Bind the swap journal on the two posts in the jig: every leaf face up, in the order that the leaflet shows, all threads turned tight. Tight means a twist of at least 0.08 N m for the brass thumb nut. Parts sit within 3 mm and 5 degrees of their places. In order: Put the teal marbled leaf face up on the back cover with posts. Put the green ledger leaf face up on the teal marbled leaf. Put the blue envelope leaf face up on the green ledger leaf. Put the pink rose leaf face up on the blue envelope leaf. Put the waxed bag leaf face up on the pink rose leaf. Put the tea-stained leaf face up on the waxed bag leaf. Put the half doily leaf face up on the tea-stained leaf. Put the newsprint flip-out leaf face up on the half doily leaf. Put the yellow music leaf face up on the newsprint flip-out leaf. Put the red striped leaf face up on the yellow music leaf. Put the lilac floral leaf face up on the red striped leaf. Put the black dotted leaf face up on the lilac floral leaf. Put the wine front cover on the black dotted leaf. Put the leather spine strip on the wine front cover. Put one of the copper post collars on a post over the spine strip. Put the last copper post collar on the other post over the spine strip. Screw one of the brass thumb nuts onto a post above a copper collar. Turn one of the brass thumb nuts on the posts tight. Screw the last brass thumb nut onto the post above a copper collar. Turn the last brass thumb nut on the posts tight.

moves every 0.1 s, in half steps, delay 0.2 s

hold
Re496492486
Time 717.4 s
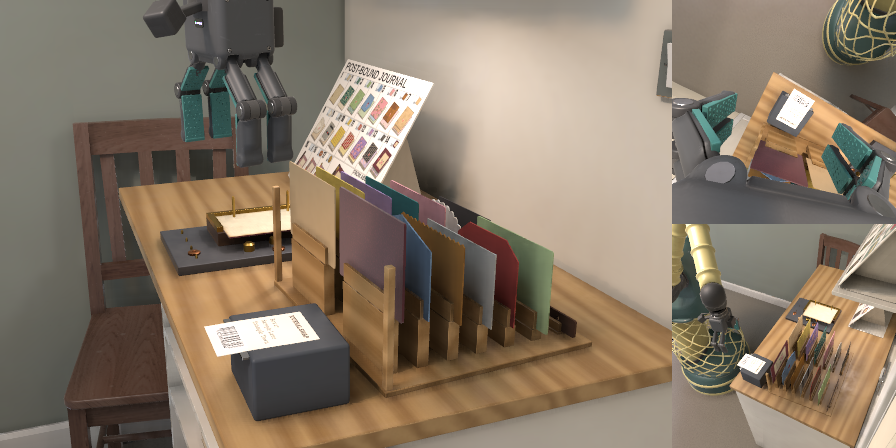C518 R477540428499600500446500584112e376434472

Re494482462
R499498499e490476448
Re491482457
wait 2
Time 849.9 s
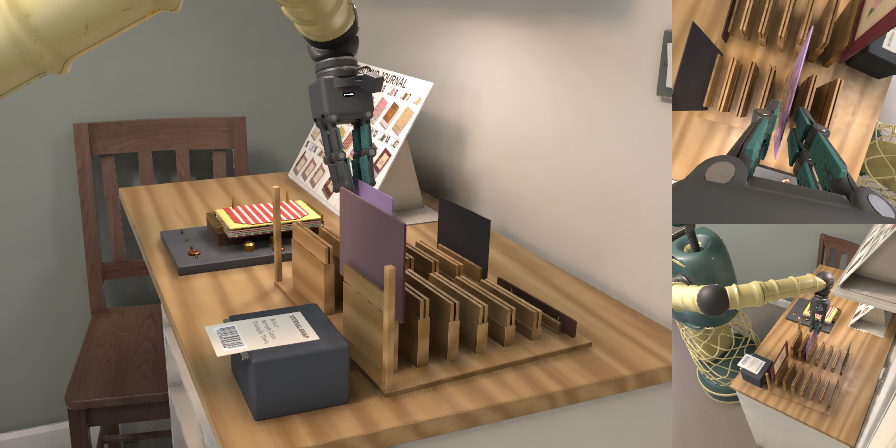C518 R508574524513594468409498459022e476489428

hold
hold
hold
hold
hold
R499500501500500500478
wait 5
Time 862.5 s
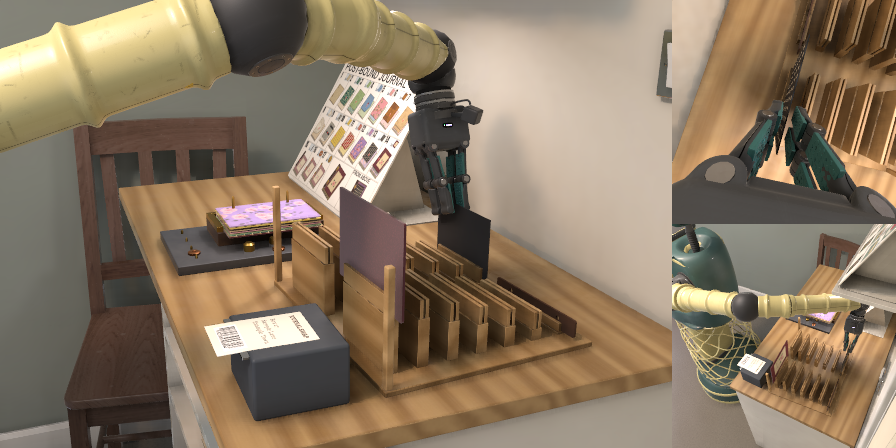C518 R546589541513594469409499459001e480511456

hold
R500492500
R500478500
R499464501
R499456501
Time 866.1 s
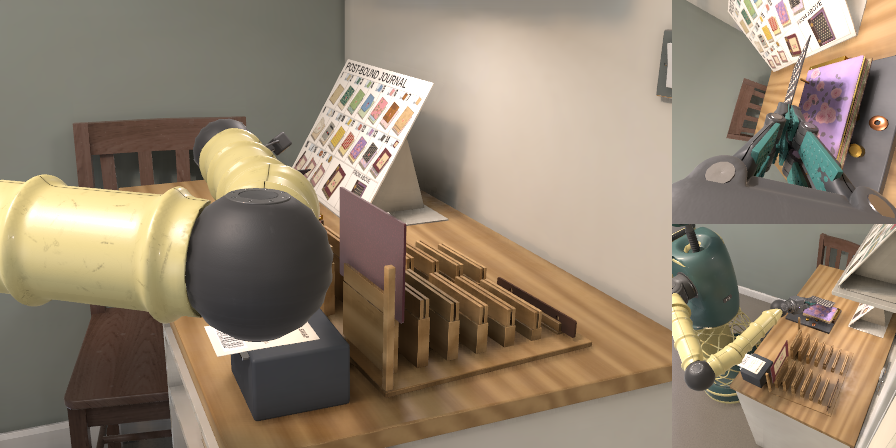C518 R465582558501539592513591461001e487552387

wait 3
R499516501501500499500
R500532503
R500534503
R500528500
R499524499
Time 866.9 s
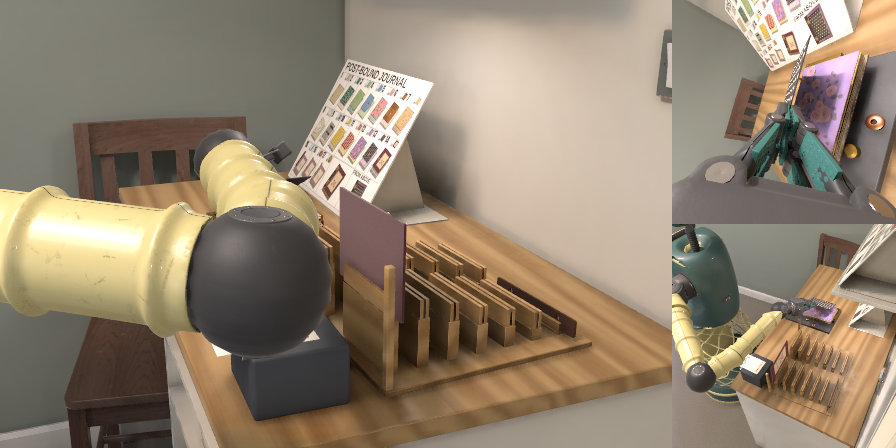C518 R465587559501539592513591461001e486558387

R499522499
R499514501
hold
hold
hold
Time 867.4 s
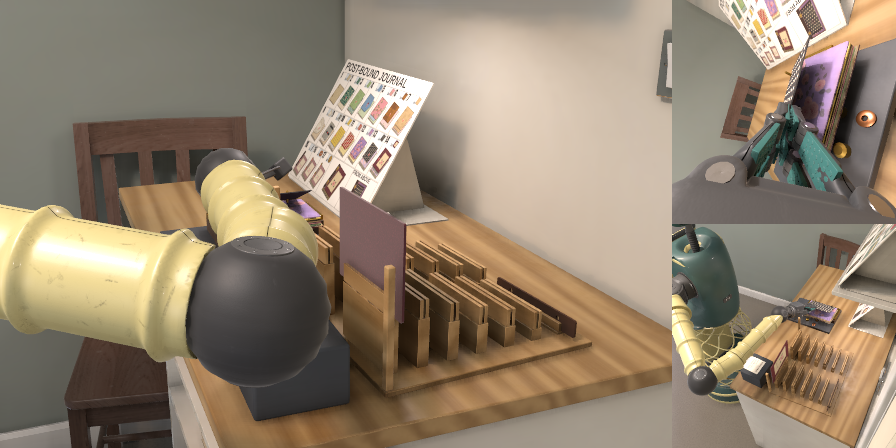C518 R465591559501539592513591462001e486562387

hold
R500500500500500500510
R500500500500500500507
hold
hold
R498494487
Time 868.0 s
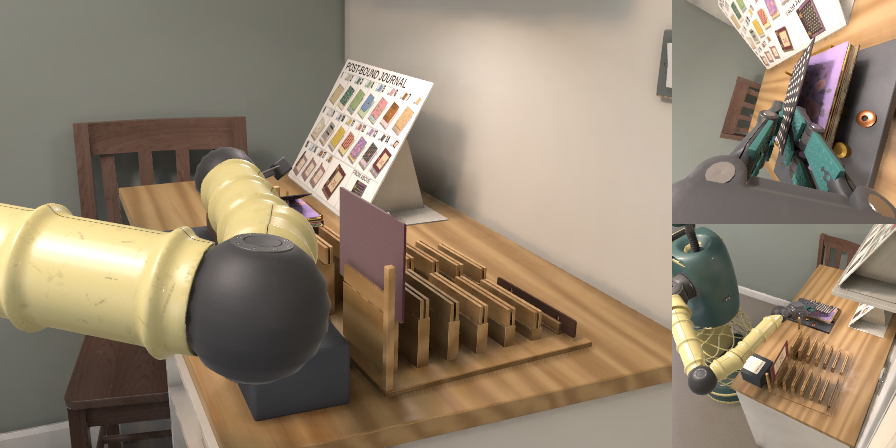C518 R465591559501539592513591461013e486562387

R498484466
R500474443
R499470429499500501500
R505460432491506510505e480436436
R516444444477512522500
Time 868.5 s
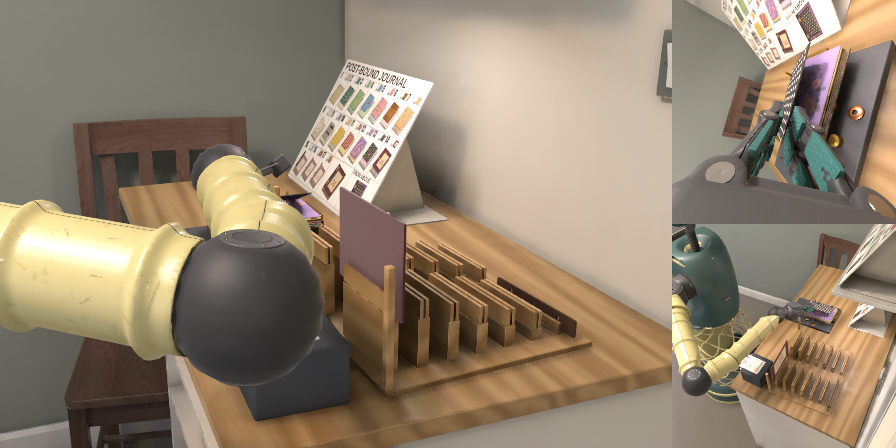C518 R465587550501539592513591461013e483556376

R526436456466518531506e489382482
R529432462462522533500e488392495
R532436462461524535506
R536432460461526535500
R536436457461528535507
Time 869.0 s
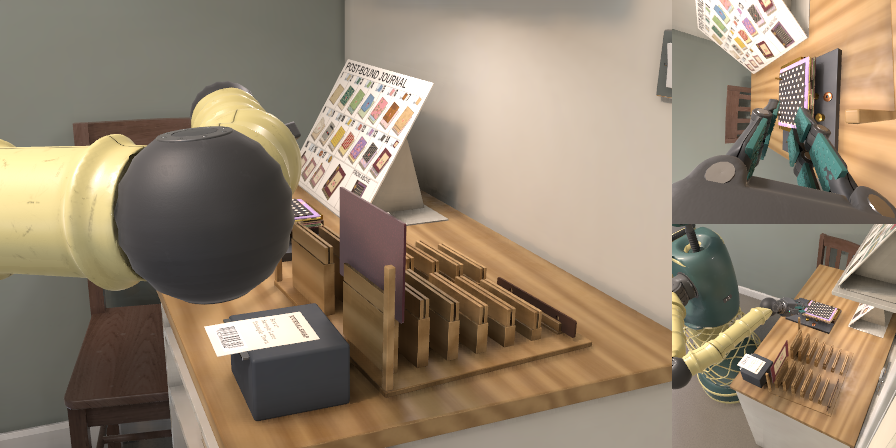C518 R471572536503560580486579441027e479529370

R541438451461530532500
R548442444460532526510
R553446438460534523500e482432511
R559454432461536522512e482442508
R567460423461538519500e482446505
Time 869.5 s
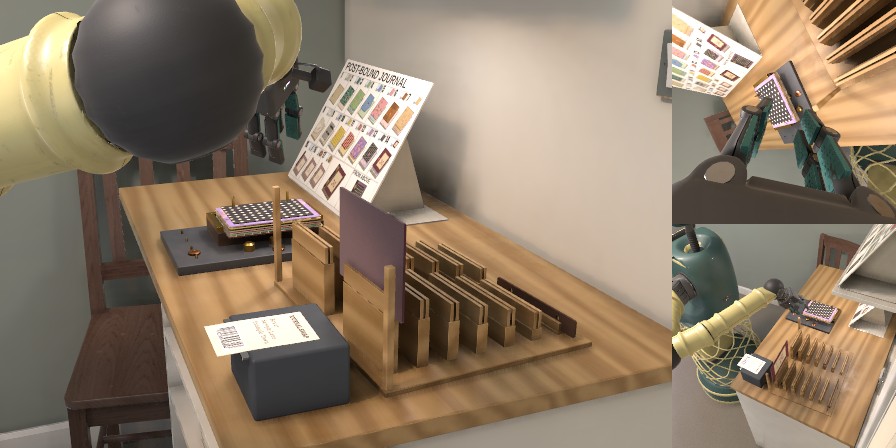C518 R482556522501584554450547427047e474509371

R572468417463536517512
R574476416467532513500
R575488417469530510510
R575494414472528507500
R576502413475524504506e491490492
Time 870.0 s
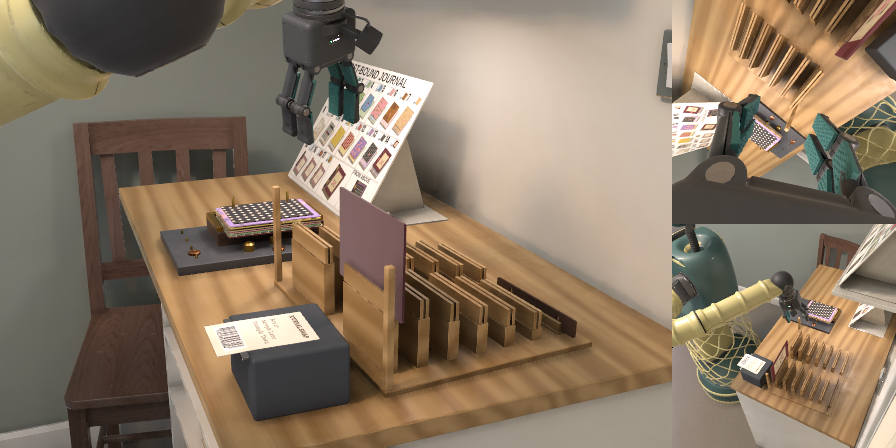C518 R501548501499597525423515438073e470498371

R575508414477522501500e494500489
R574514418480520501504
R568516424483516501500
R558514436486512501500
R543510453490510499500
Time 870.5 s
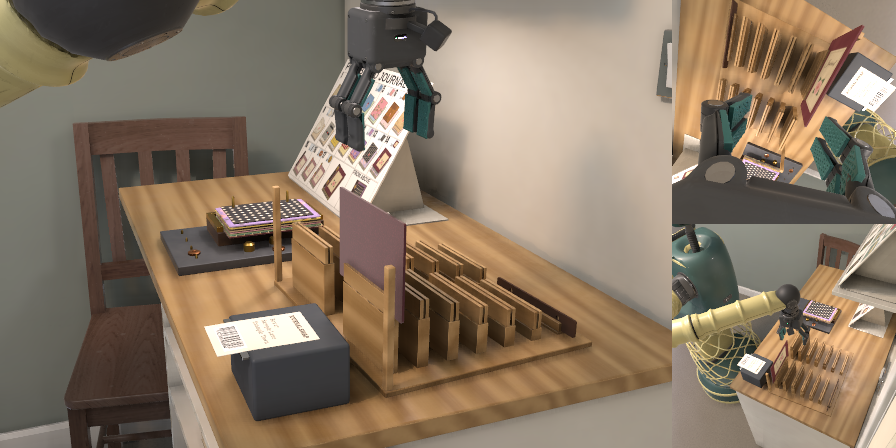C518 R520549479499600506412502453088e468497367

R525506472493506499500
R509502490
hold
hold
hold
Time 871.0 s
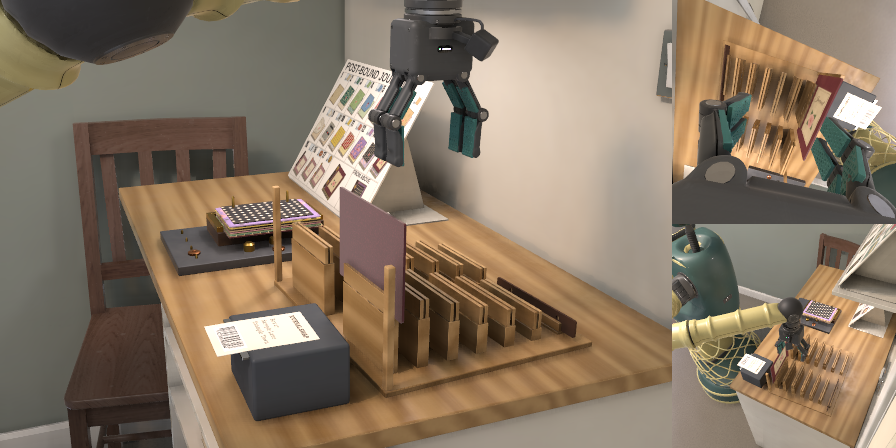C518 R528551470498600500409499458088e467497366

hold
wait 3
R484502485500500500460
R465506471500502500460
R448514456500502500460e475512445
R444524452500500500460e473520438
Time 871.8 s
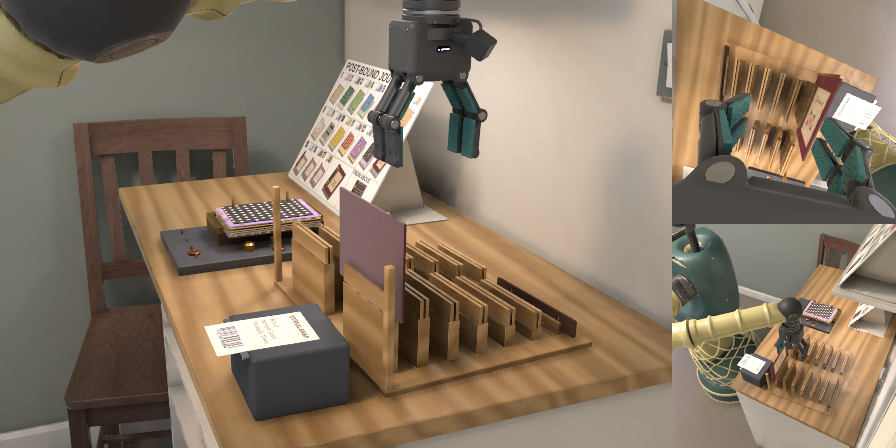C518 R526552468499600500409499458075e465497362

R456542463499500501477
R470554476
R485552489
R496538496
R500518500
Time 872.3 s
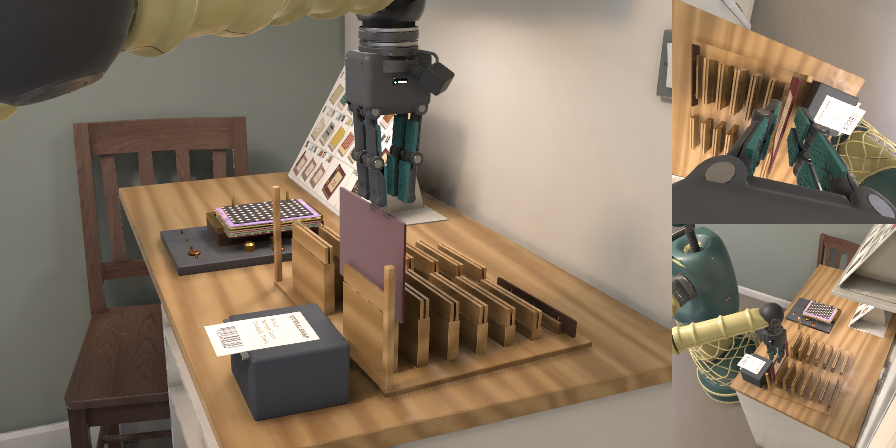C518 R514562458498600499409498459022e461503351

R499506501
hold
hold
hold
hold
hold
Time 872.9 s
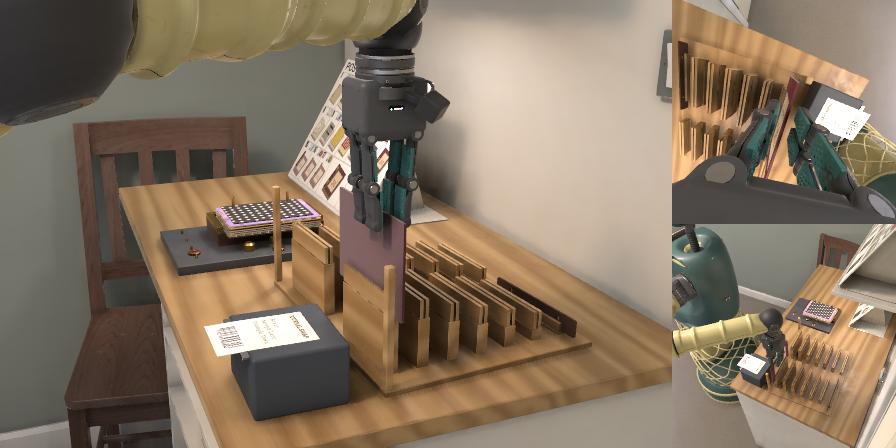C518 R514566458498600499409498459022e461504351

hold
hold
R500500500500500500478
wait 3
R499498501
R499484501
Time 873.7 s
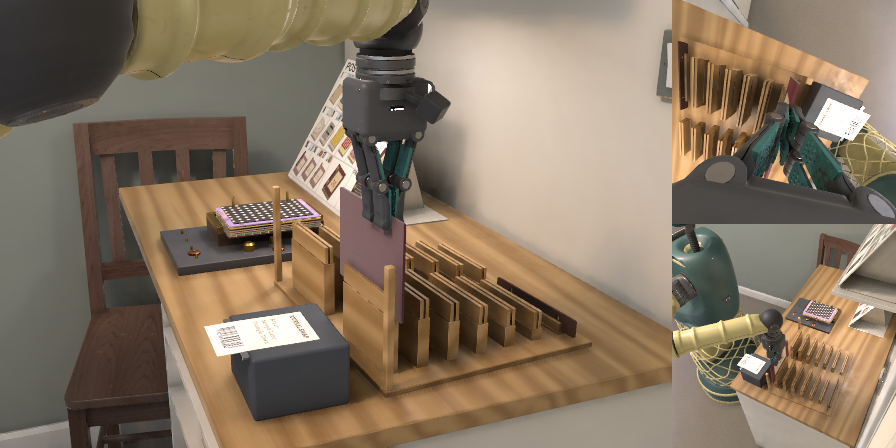C518 R514566458498600499409498459002e461504351

R499470501
R499458501
R499454504e497488503
R495444517504494501500
R489438536511484502500
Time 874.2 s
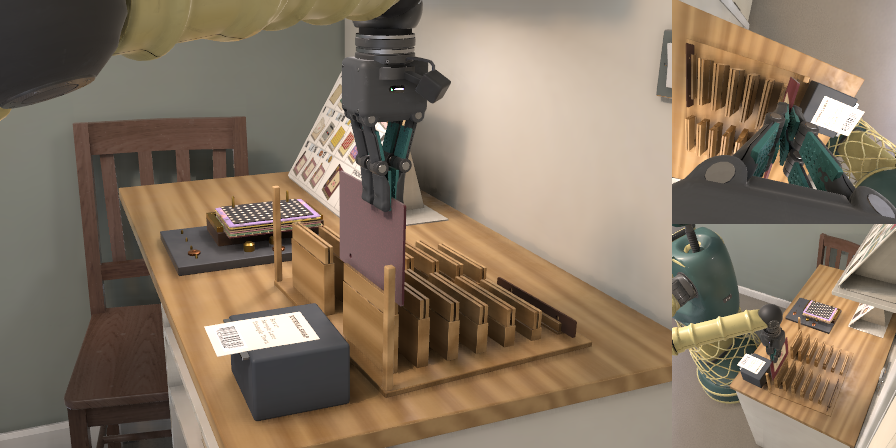C518 R514558458498600499409498459002e460501351

R479454568523472504500
R472478596533462505500e524526519
R470498608538456505500
R470504608540454504500
R466506609543456501500
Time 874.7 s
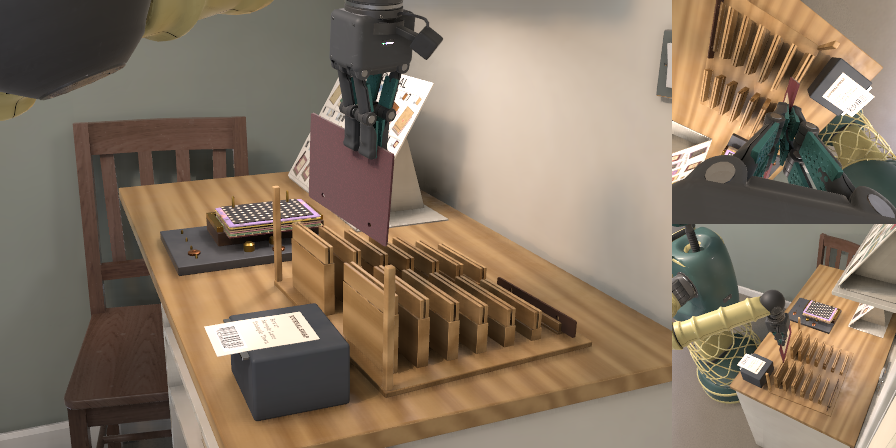C518 R509549477492598520423507436002e464503356

R465512611544458496500e535558524
R467518611545458495500e537570522
R470524608545460492500e538576529
R470528605545464489500
R467532605546466488500
